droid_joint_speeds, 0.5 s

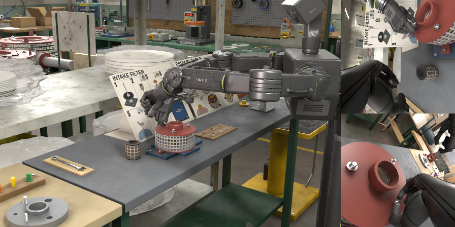R joints 90 14 -97 68 102 -47 -35, 605 54 85, 18 -5 -98, 16 99 -2, 5, tips 14 27 89, 15 53 91, 5 36 61, -8 34 54, -18 33 49. L joints 106 57 -107 93 89 -38 -37, 639 258 182, 52 25 -82, -42 91 0, 11, tips 15 -23 90, 15 -56 92, 6 -37 62, -8 -34 56, -18 -33 50. Torso joints 643. Base. Camera 388 1690 614, 11 -95 -28, -99 -12 1

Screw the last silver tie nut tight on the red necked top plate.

[0.40, -0.06, -0.60, 0.50, -1.14, 0.22, 2.64, 0.99, -0.001, 0.002, 0.001, 0.000, 0.001, 0.001, 0.000, 0.000, -0.003, 0.000, 0.000, -0.002, 0.000, 0.000, -0.002, 0.01, -0.01, -0.02, 0.00, 0.01, 0.01, 0.00, 0.87, 0.000, 0.000, 0.000, 0.000, 0.000, 0.000, 0.000, 0.000, 0.000, 0.000, 0.000, 0.000, 0.000, 0.000, 0.000, 0.000, 0.000, 0.000, 0.000]
